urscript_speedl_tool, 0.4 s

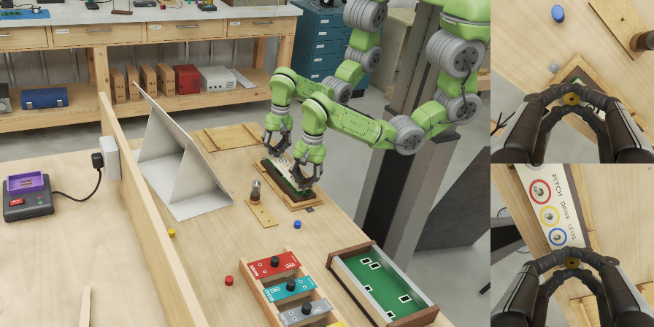R 164 768 1273, 1 100 0, -99 1 -15, 0, tips 18 -7 147, 18 2 143, -18 4 145, -18 -3 144. L 246 767 1098, 1 100 0, -92 0 39, 0, tips 18 6 145, 18 -6 146, -18 -5 145, -18 6 145. Base. Camera 837, 4 54 84, 100 -8 0

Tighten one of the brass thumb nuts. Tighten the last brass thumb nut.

speedl(in_tool([-0.001, 0.000, -0.004, 0.00, -0.01, -2.22]), a=5) # right
rq_move(227) # right
set_thumb([0.000, -0.017, 0.004]) # right
set_index([0.000, 0.023, 0.006]) # right
set_middle([0.000, 0.025, 0.007]) # right
set_ring([0.000, -0.023, 0.006]) # right
speedl(in_tool([0.000, 0.000, -0.003, -0.01, -0.01, -2.22]), a=5) # left
rq_move(229) # left
set_thumb([0.001, 0.015, 0.005]) # left
set_index([0.000, -0.019, 0.006]) # left
set_middle([0.000, -0.022, 0.007]) # left
set_ring([0.000, 0.021, 0.007]) # left
set_base([0.000, 0.000, 0.000])
